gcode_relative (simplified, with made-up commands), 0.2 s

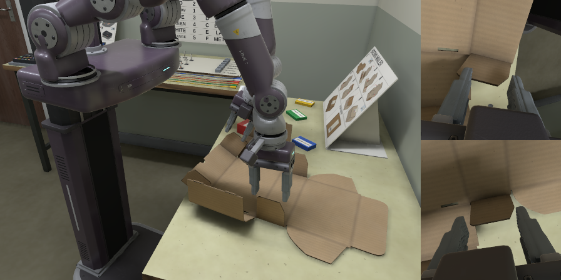R 537 -112 92, 11 -1 -99, 99 -3 11, 62. L 362 121 93, -33 1 -94, -94 1 33, 47. Base. Camera 659 -697 549, -37 79 -49, 90 43 1

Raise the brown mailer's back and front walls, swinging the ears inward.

T1 G91 G1 X12.8 Y-1.8 Z-3.1 A0.4 B6.8 C-0.6 S61.6
T2 G91 G1 X0.3 Y0.0 Z-0.1 A0.0 B0.0 C0.0 S47.4
